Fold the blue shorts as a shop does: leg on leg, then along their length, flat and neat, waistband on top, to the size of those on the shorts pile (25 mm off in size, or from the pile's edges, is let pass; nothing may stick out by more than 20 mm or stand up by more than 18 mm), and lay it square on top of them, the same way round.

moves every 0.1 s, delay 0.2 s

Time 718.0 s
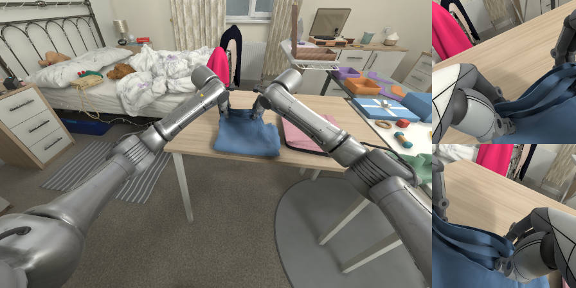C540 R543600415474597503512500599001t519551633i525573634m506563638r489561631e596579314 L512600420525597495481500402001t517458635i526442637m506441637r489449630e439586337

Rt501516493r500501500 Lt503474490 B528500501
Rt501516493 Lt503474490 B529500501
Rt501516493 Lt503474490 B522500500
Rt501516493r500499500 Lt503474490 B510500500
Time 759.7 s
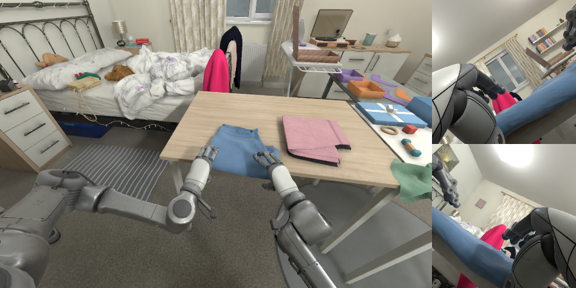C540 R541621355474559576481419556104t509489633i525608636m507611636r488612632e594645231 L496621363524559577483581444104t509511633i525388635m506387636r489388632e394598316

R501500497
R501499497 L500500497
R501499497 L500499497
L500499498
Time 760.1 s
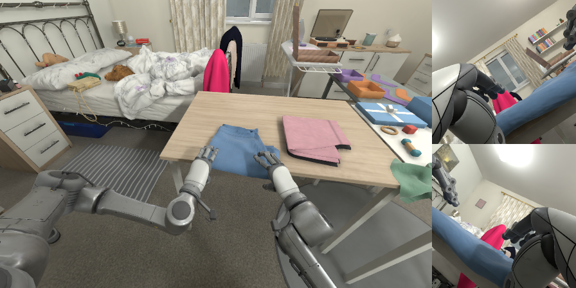C540 R542621354474559576481419556104t509490633i525608636m507612636r488613631e595645230 L496621362524559577483581444104t509510633i525388635m506387636r489387632e394598316

hold
hold
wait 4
R502497494498500499500 L498497494498500501500e498495502
R504494489494500498500 L497494489494500502500
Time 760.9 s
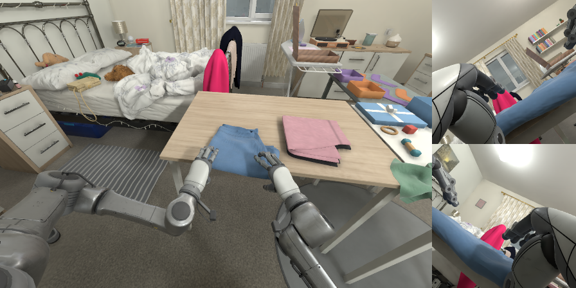C540 R542621354474559576481419556104t509490633i525608636m507612636r488613631e595645229 L496621361524559577483581444104t509510633i525388635m506387636r489387632e394599316

R505489489491501497500 L498489490491500503500
R504486493488501496500 L499485494488500504500
R503483498487501496500 L500483498487500504500
R503482500487501496500 L501481500487500504500e502479513
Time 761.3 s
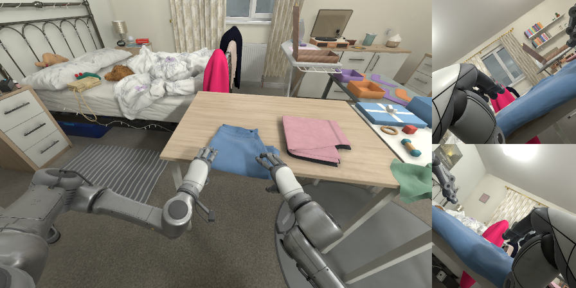C540 R543619350476565572479424562104t509490633i525608636m507612635r488613631e601642231 L495619358522565573481576438104t509510633i525388635m506387636r489387632e393596317

R502481500487502496500 L501481500487500504500e503477514
R502480501487502495500 L502480501487500504500e504476514
R504480503486502496500 L503480505487500504500e506474514
R507480507486502496500 L505480510488500504500e507471515
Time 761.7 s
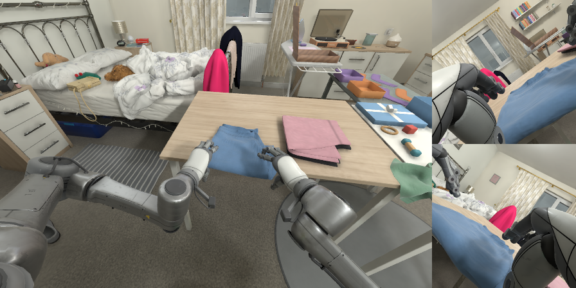C540 R545612350481579559477438575104t509490633i525608636m507612635r488613631e611634246 L495612357518579558477561424104t509510633i525388635m506387636r489387632e393588321

R510479512487503496500 L508480517488500504500e509468516
R512480516487503496500 L510480523487500504500
R512482519487503496500 L512482527487500504500
R513485520488503497500 L513485529488500504500
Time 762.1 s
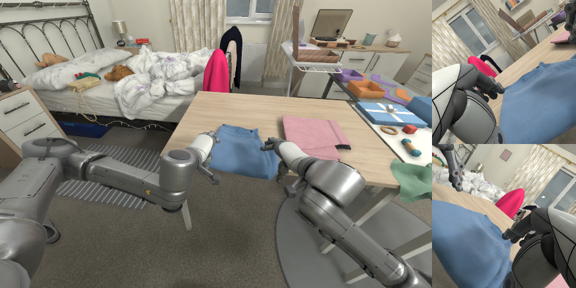C540 R548605352488590543476456586104t509490633i525608636m507612635r488613631e617623265 L497605361513590543474545414104t509510633i525388635m506387636r489387632e395576327

R513490520488503498500 L514490530489500504500
R512495519489503499500 L514495531490500503500e519482512
R511497518490503500500 L514498531491500503500
R511498518491503501500 L514499532491500503500
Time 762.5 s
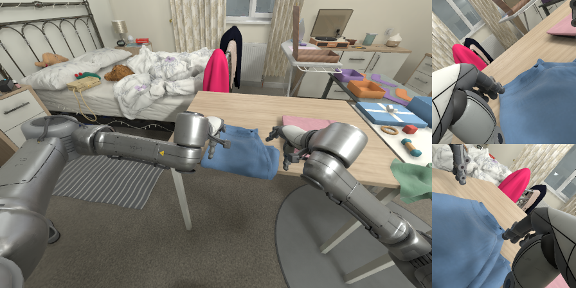C540 R553600360493597525478474594104t509490633i525608636m507612635r488613631e619610280 L502600373508596525472526408104t509510633i525388635m506387636r489387632e402565333

R510498517491502501500 L514499532492500502500
R509499516492502501500 L514499531493500502500
R507498513494502501500 L511499525495500502500
R505498509496502501500 L508500518497499501500
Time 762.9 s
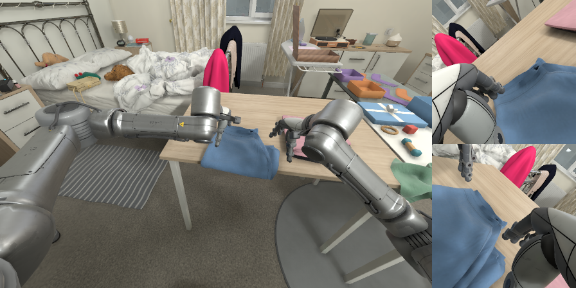C540 R558599367493599511482488598104t509490633i525608636m507612635r488613631e618603287 L508599386504599511471512405104t509510633i525388635m506387636r489387632e411559338

R502499504 L504500509499499500500
L501500502500500500500
hold
R500499499500500500500
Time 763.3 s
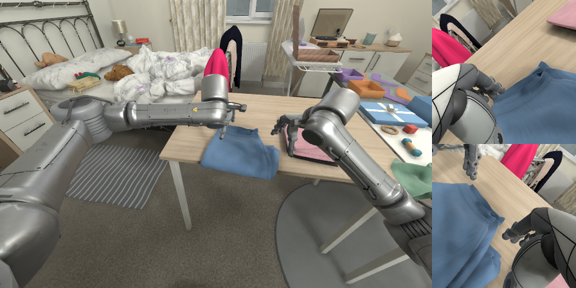C540 R560599371492600504485495599104t509490633i525608636m507612635r488613631e617600290 L512599394502600505471505404104t509510633i525388635m506387636r489387632e418557340

R500499499
hold
Rt500503501i500503499m500498500r500498500
R499499499500501500500t501506501i500499500m500495500r500495500 L502500500
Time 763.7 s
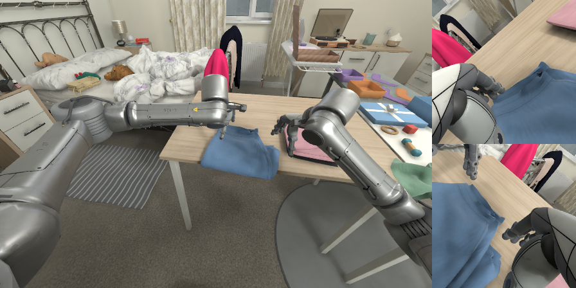C540 R560599371492600504485495599104t509490633i525608636m507612635r488613631e617600290 L512599394502600505471505405104t509510633i525388635m506387636r489387632e418557340

R499499500500502500500t501509501i500496500m500492500r500492500 L505502502499500500500
R499500501500504500500t502510500i500494499m500490500r500490500 L508504503498501500500e511500503
R499501501500505500500t502509500m500490500r500490500 L511505504498502499500e511499503
R498501500500506500500t501509500i501499498m500489500r500490500e497500503 L512505504e512502503
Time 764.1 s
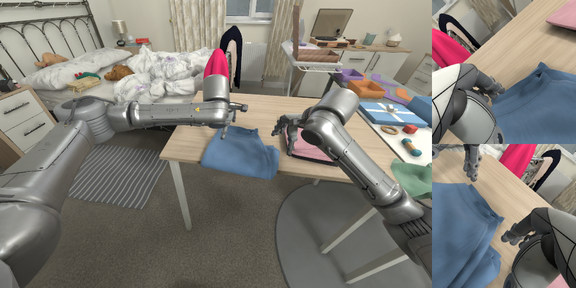C540 R560599371492600504486495599093t510496634i524603637m507607635r488608631e617600290 L513600395502600504471505405104t509510633i525388635m506387636r489387632e419558340

R498502500500506500500t501509500i501497499m500489500r500490500 L511505504499501499500
R498503501500506500500t501508500i500493500m500495500r500495500 L511506504498502499500
R498505500499506501500t500502500i500490500m500495500r500495500 L511507504498502499500
R498506500499507501500t500502500i500496500 L510508504498502500500
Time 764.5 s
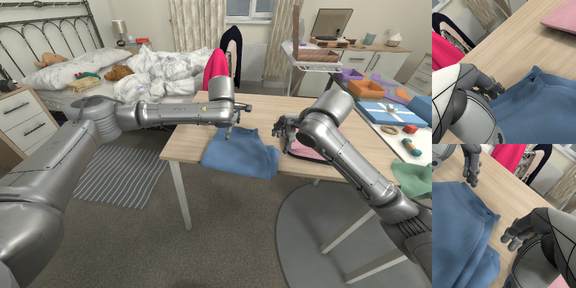C540 R559600372492600504495495600069t512509634i525598636m507592635r488593631e616601291 L518603397503600501468502405104t509510633i525388635m506387636r489387632e423558341

R498507500500508500500i500497500 L510509503498502500500
R498508500500508500500t500501500 L508510503498502499500
R499508500500508500500t500508499i500495499m500497499 L507511502497502499500
R499511500500506500500t500501500i500498500m500500499 L505511501
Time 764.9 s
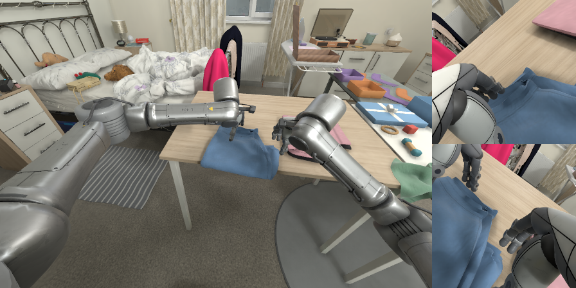C540 R559603372492600505506496600061t512512634i525591636m507589636r488590631e613603291 L523607399503600498465499406104t509510633i525388635m506387636r489387632e428560342

R499513499500504500500t500504500i500497500m500499500 L504511500
R499514499t499497500i500501500m500502500 L503510500
R499514499500502500500m500501501 L502509499
R499514499i500501500 L500509499
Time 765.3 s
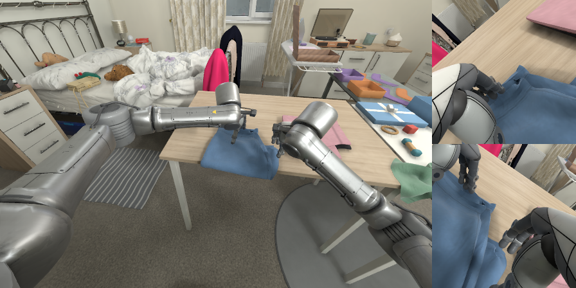C540 R559608373492600505514496599055t513516634i525588636m507588635r488590631e611606291 L525612399503600495464497407104t509510633i525388635m506387636r489387632e431562342

R499514499500501500500 L500509500
R499513499 L500508500
R500513499 L500507499
R500511499 L499506498
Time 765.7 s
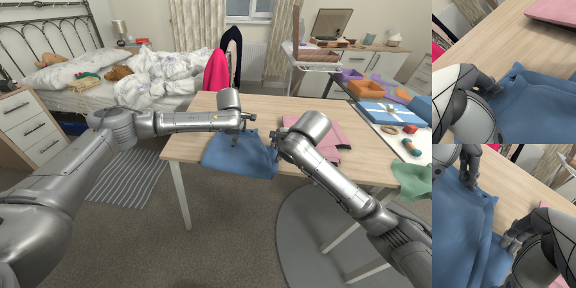C540 R558615373492600505516497599059t512513634i525589635m507589636r489590631e611609288 L526616400504600495464497407104t509510633i525388635m506387636r489387632e432565342

R499508499 L499504499
hold
Lm500501500
hold
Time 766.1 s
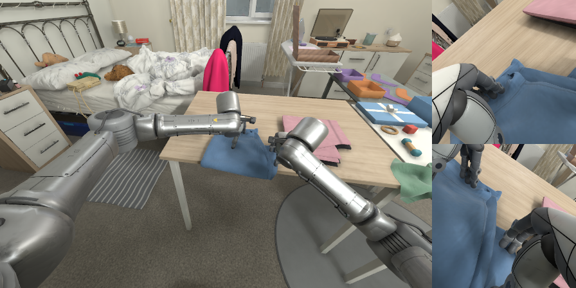C540 R558619373492600505516496599059t512513634i525589635m507588636r488590631e610612286 L526618400504600496464497407104t509510633i525387635m506387635r489387632e432567342

Rm500500499
Lt500499500
R500501500m500501500 L500501498
R500502500t500499500 L499501497500500499500
L499501495
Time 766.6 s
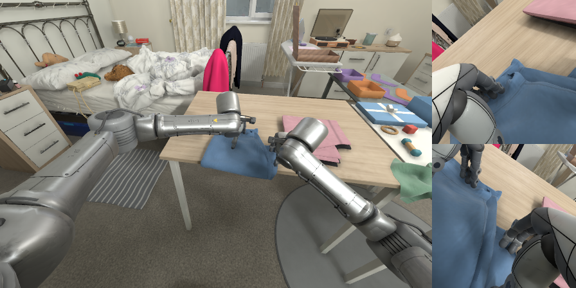C540 R558619373492600505516496599059t512513634i525589635m507588635r489590631e610612286 L526618400504600496464497407104t509511633i525387635m506387635r489387632e432567342

L499501494m500502500
L499501494
L498501495m500502501
L498501495
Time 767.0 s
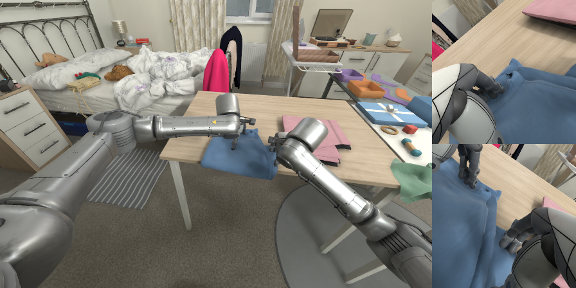C540 R559619373492600505516496599059t512513634i525589635m507588635r488590631e610612286 L526618398505600496464498407104t509510633i525387635m506386635r489387632e431568342

L498501494
L498501494m500503501
L498501494m500504500
L498501494
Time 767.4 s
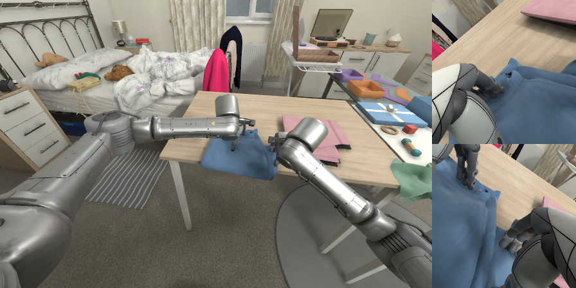C540 R559619373492600505516496599059t512513634i525589635m507588635r489590631e610612286 L525618397505600496464498407104t509509633i525387635m506386635r489387632e430568342

L498501494
L499501495m500503501e499498500
Rt500501500 L499501496t500500499
Rm500501501
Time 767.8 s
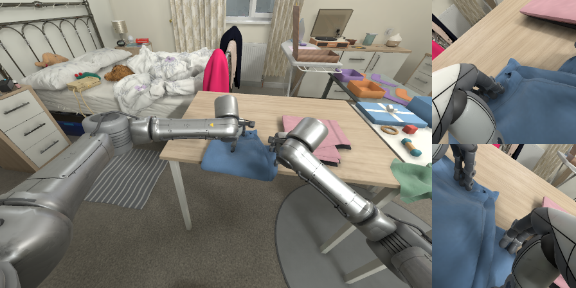C540 R559619373492600505516496599059t512513634i525589635m507588635r489590631e610612286 L524618395505600496464498407104t509509633i525387635m506387635r489387632e428568341

Lt500499500
Lt500498501
Rm500502500 Lt500497501
hold
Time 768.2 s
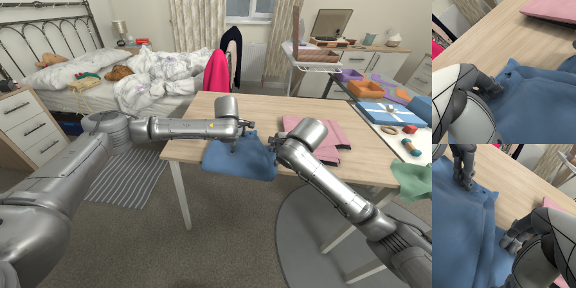C540 R559619373492600505516496599059t512513634i525589635m506588636r489590631e610612286 L524618394505600496464498407104t509508633i525387635m506387635r489387632e428568341

hold
L499501497t500499500m500504501
L499501496
L499501496500501501500
L498501495499502501500
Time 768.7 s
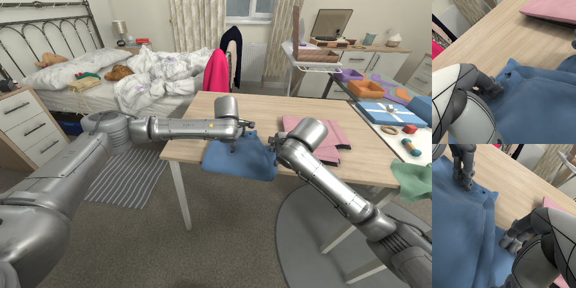C540 R559619373492600505516496599059t512513634i525589635m506589635r489590631e610612286 L524618394505600496464498407103t509506633i525387635m506387635r489387632e428568341

L498501494499502500500
Rt500501501 L498501494
L498501494499501500500
Rm500501500 L498501494499502500500
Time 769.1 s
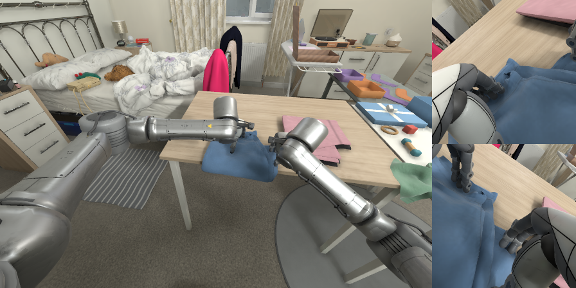C540 R558619373492600505516496599059t512513634i525589635m506589635r488590631e610612286 L524618392504600496462498408102t510505633i525387635m506388636r489387632e427568341

L498501494m500502500
R499502499 L498501494499502500500
L498501494
Rt500500499 L498501494500502501500m500501500
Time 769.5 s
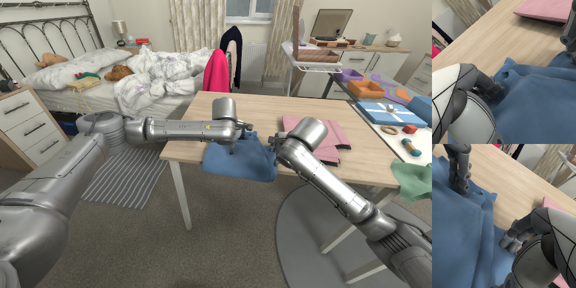C540 R559619373492600505516497599059t512513635i525589635m506589635r489590631e610612286 L523618390504600496460498408101t510505633i525387635m506388636r489387632e425568341

L499501495
L499501496499501500500
hold
hold
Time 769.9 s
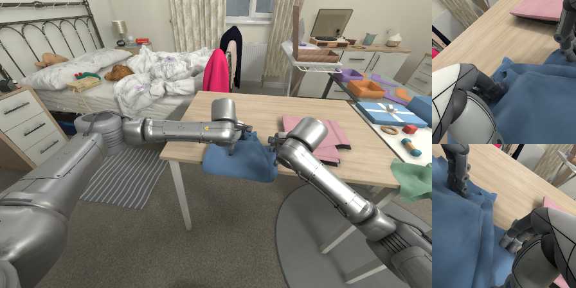C540 R558619373492600505516496599059t512513634i525589635m506589635r489590631e610612286 L523618388503600496458498409101t510505633i525387635m506388635r489387632e424568341

Lm501502500
hold
hold
Rm500500501
Rm500500501
Ri500499500m500499500 Lm500501501
Rm500500499
hold
Rt500500501
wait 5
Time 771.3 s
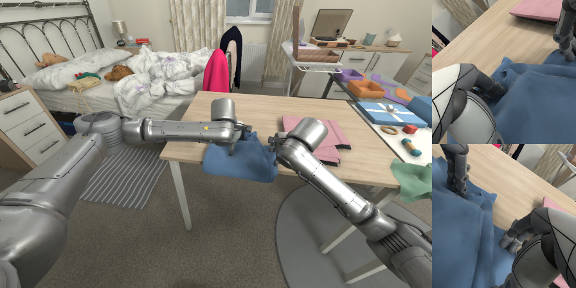C540 R558619373492600505516496599059t512513634i525588635m506589635r488590631e610612286 L523618388504600495458498409102t510505633i525387635m507387636r489387632e424568341

hold
Rt500499499
Lm500502500
hold
hold
hold
Ri500500501m500500501
hold
Rt500500501 Lm500501500
Ri500500499
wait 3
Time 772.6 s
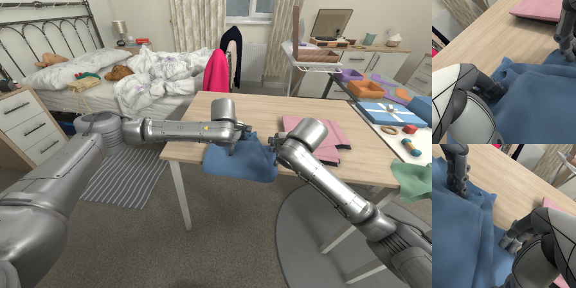C540 R558619373492600505516496599059t512513634i525588636m506589636r489590631e610612286 L523618388504600495458497409102t510505633i525387635m507387635r489387632e424568341

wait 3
Lm500502501
Rm500501500
Ri500500501
hold
Rt500500499
Rm500500499
hold
hold
Ri500501499
hold
Rt500500501m500500501
hold
hold
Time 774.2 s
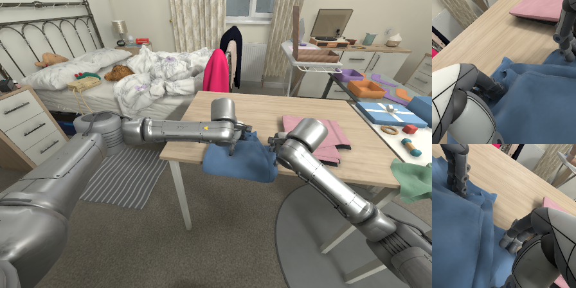C540 R558619373492600505516496599060t512513633i525589635m506589635r489590631e610612286 L523618388504600495458498409102t510505633i525387635m506387635r489387632e424568341

L499501499500500500500
Ri500500501 Lm500502500
L499502499501500500500
L499502500502500499500
R500501502 L500501503
R501501507t500499500 L501501507m500501500
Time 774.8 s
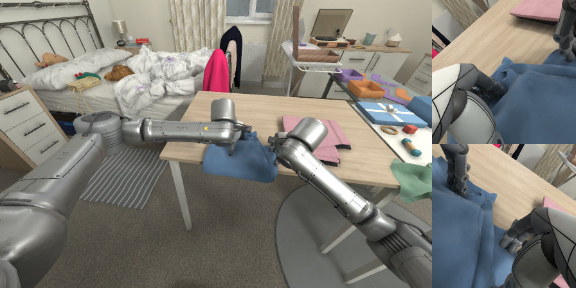C540 R558619373492600505516496599059t512513634i525589636m506589635r488590631e610612286 L523618388504600496458498409101t510505633i525387635m507388635r489387632e424568340

R502502510 L501501511
R502502511 L501501512m500499500
R502501511t500501500 L501501512
R502501512t500502500 L502501512
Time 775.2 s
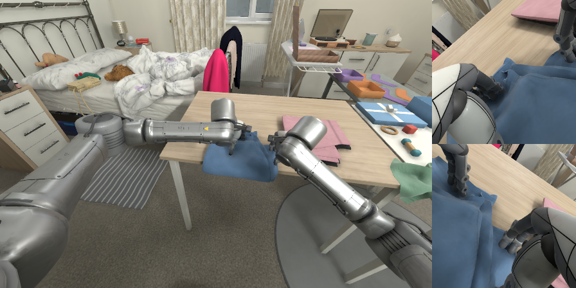C540 R559619375492600505515496599060t512511634i525587636m506588635r489590631e610611288 L523618391505600497458500409103t509508633i525387635m507389635r489387632e425569341

R502501512 L502501512m500498500
R502501512t500503500i500503500m500501500 L501501512
R502501512 L501501512m500497500
R502502512i499503499 L501501512
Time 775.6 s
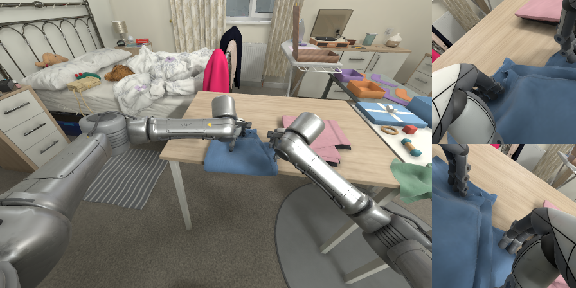C540 R559619380492600505515497599060t512512634i525587636m506588635r489590631e609610290 L524619396505600497458500409104t509508633i525387635m507389635r489387632e427568341

R502501512t500502499m500501500 L501501512e508497502
R502501512 L502501511
R502501512i500502500 L502501511
R501501511t500501500 L501501511m500498500
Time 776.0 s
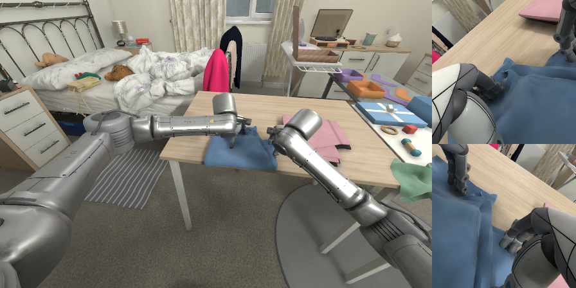C540 R560619385492600505515497599059t512513634i524588635m506589635r489590631e607608292 L525619401505600497458500409104t509508633i525387635m507388635r489387632e430567342

R501501509 L501501510
R501501507 L501501508
R501501505i500502501 L500501505
Rt500501501
